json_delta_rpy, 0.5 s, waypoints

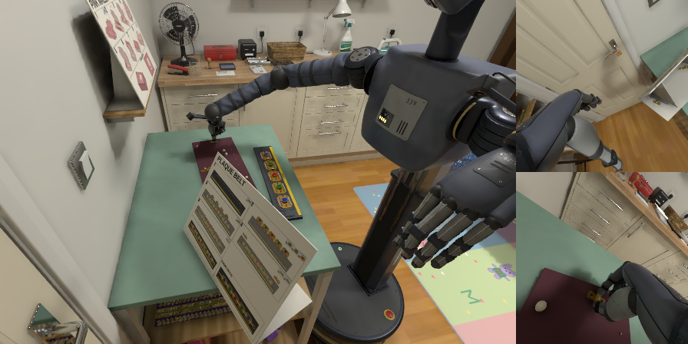R 492 -642 25, 0 0 -100, -31 -95 0, 2, tips 15 34 125, 16 60 126, 6 43 74, -10 40 66, -21 39 59. L 401 345 426, 0 0 -100, -100 0 0, 96, tips 15 12 123, 21 -106 124, 4 -106 125, -13 -107 122, -28 -104 102. Base. Camera 729 474 718, -31 -72 -62, -93 37 3

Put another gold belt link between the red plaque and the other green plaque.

{"right": {"position": {"x": -1.7, "y": 3.7, "z": 23.8}, "rotation": {"roll": 0.0, "pitch": 0.0, "yaw": 1.0}, "grip": 0.00, "thumb": {"thumb_x": 1.1, "thumb_y": 13.4, "thumb_z": -4.6}, "index": {"index_x": 1.7, "index_y": -11.7, "index_z": -4.7}, "middle": {"middle_x": 0.1, "middle_y": 0.2, "middle_z": -5.0}, "ring": {"ring_x": 0.0, "ring_y": 0.0, "ring_z": -5.0}, "little": {"little_x": 0.6, "little_y": 0.0, "little_z": -4.5}}, "left": {"position": {"x": 0.1, "y": -0.1, "z": 0.0}}, "base": {"forward": -0.1, "left": 0.0, "turn_left": 0.0}}
